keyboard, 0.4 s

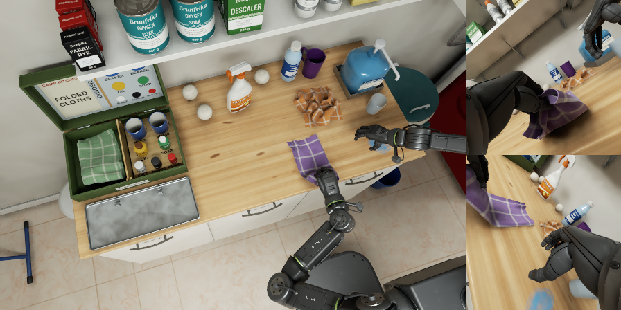R 503 1092 480, -7 100 5, -78 -8 62, 52, tips 13 7 105, 17 72 105, 3 72 105, -11 73 102, -23 74 92. L 342 1099 369, -5 73 68, 25 67 -70, 0, tips 13 -32 106, 19 -42 105, 7 -42 107, -10 -38 102, -23 -40 92. Base. Camera 2077, 1 93 37, 100 -1 0

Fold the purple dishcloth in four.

L> a6 r9 w27 k14 q2 l5
